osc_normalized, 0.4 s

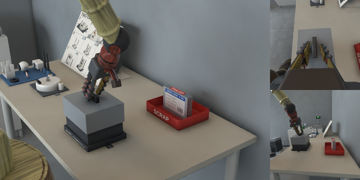R 541 154 176, 13 57 -81, 97 -25 -2, 34. Camera -270 -753 728, 68 60 -41, 65 -76 -2

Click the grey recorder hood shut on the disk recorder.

[-0.047, -0.200, 0.289, -0.003, -0.006, 0.001, -0.27]
